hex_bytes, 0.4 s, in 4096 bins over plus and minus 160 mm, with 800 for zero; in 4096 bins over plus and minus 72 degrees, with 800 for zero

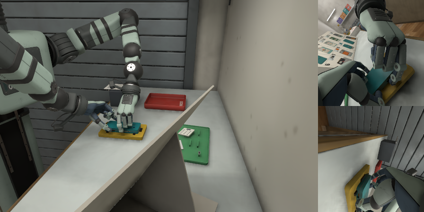R -158 344 616, 76 64 -11, 15 0 99, 40, tips 13 3 104, 13 75 105, 5 37 63, -8 34 56. L -115 356 610, 0 100 -1, 13 1 99, 34, tips 13 -7 93, 13 -71 94, 6 -37 62, -8 -34 55. Base. Camera 376, 0 41 91, 100 -1 0

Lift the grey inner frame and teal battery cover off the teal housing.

81F7FC8318008008008088008008008008008008008008008008008008017FD807800800800A747FC7D47FE80782B7F98038007EF8008007F4800800800
